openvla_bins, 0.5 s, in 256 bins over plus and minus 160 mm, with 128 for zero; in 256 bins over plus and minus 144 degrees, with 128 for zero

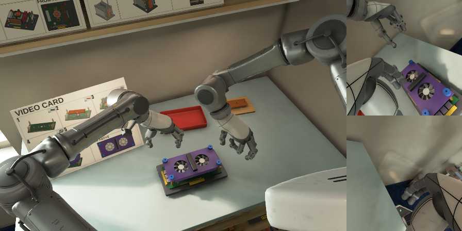R 210 107 902, 3 70 71, 79 42 -45, 78, tips 11 5 134, 26 100 135, 6 99 135, -11 43 71. L -34 101 939, 3 69 72, -99 11 -5, 78, tips 11 -5 134, 26 -100 135, 6 -99 135, -11 -44 71. Base. Camera 1734, -3 -70 -72

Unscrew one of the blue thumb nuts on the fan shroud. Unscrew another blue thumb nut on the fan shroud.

110 142 154 128 128 128 101 130 140 128 128 114 128 128 114 128 128 128 128 128 143 144 129 141 141 101 130 116 128 128 142 128 128 142 128 128 128 128 128 128 128
